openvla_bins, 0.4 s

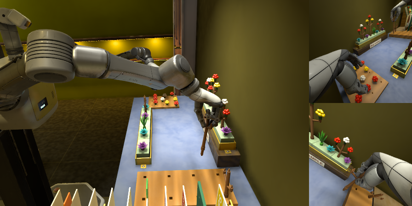R 186 72 767, 6 91 41, 100 -6 -3, 4, tips 17 38 134, 26 58 136, 7 59 136, -11 45 65. L 11 -114 1376, -5 100 0, -91 -5 42, 62, tips 12 -12 134, 25 -89 136, 7 -90 135, -11 -44 71. Base. Camera 586, -5 -91 -42

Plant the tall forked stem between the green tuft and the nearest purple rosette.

86 98 184 129 129 127 0 128 128 128 128 128 128 128 128 128 128 128 128 128 128 128 128 128 128 152 128 128 128 128 128 128 128 128 128 128 128 128 128 128 128
